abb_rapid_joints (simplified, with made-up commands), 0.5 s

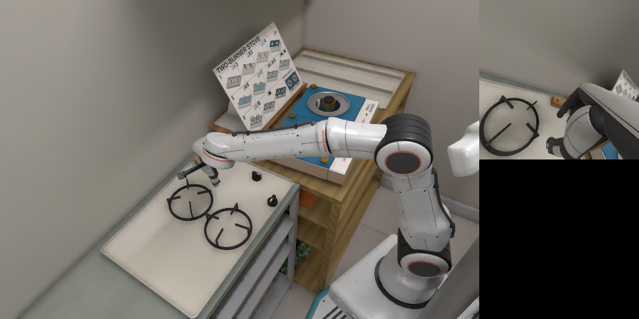R joints -36 14 96 -61 59 55, 643 280 107, 9 -9 -99, 97 -21 11, 32, tips 21 29 177, 22 104 178, 9 61 105, -14 57 93, -30 55 84. Torso joints 353. Base. Camera -77 595 942, 60 -36 -71, -58 -81 -8
MoveAbsJ [-36.1,14.4,95.5,-61.0,59.0,55.3], v10, fine, tool0;
g_MoveTo 32.0;
Set_thumb [21.3,29.3,177.0];
Set_index [21.6,104.0,178.4];
Set_middle [8.6,61.3,104.8];
Set_ring [-13.8,57.5,93.4];
Set_little [-30.0,55.3,84.5];
Set_torso [353.2];
Set_base [0.0,0.0,0.0];

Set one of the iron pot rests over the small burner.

MoveAbsJ [-47.3,24.4,84.9,-68.0,74.2,69.4], v300, fine, tool0;
g_MoveTo 31.8;
Set_thumb [20.9,29.0,177.0];
Set_index [21.4,103.8,178.3];
Set_middle [8.3,61.8,104.6];
Set_ring [-13.9,57.6,93.0];
Set_little [-30.5,55.8,84.6];
Set_base [0.0,-0.1,0.0];
